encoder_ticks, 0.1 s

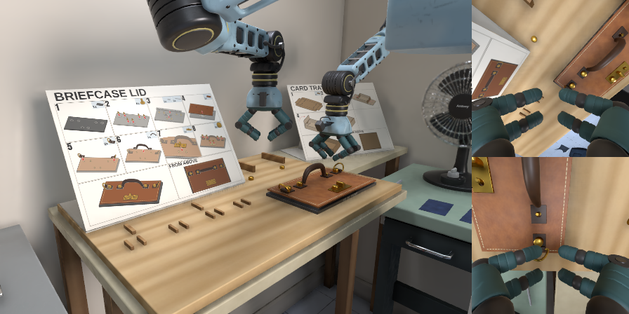R joints 80 41 -121 115 -116 60 -98, 347 -142 62, 0 0 -100, 100 3 0, 19, tips 19 -18 109, 19 17 109, -19 18 109, -19 -18 109. L joints 65 39 -86 113 -113 86 -67, 391 101 149, 0 0 -100, -78 -62 0, 19, tips 19 18 109, 19 -18 109, -19 -18 109, -19 18 109. Torso joints 830. Base. Camera -135 660 314, 72 -64 -26, -67 -75 -1
2959,2510,667,3355,729,2730,931,19,19,-18,109,19,17,109,-19,18,109,-19,-18,109,2783,2487,1066,3330,759,3031,1282,19,19,18,109,19,-18,109,-19,-18,109,-19,18,109,830,0,0,2048

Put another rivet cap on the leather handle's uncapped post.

2968,2437,685,3210,829,2706,775,19,19,-18,109,19,18,109,-19,18,109,-19,-18,109,2783,2487,1065,3329,760,3031,1281,20,19,18,109,19,-18,109,-19,-18,109,-19,18,109,830,0,0,2048
